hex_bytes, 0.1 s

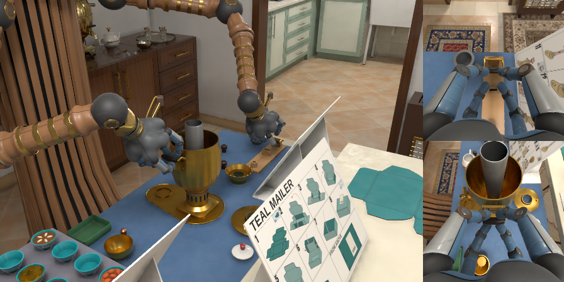R -135 551 1002, 37 75 55, 30 47 -83, 23, tips 0 -22 178, 21 -1 178, -1 21 178, -21 0 178. L 222 714 1468, 36 75 56, 88 -47 6, 34, tips 0 27 179, 27 0 179, 0 -27 179, -27 -1 179. Base. Camera 1504, -1 45 89, 100 2 0

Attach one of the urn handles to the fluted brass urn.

7ED81781D800800800F53800800800800800800800800800800800800800800800800800800D3B800800800800800800800800800800800800800800800
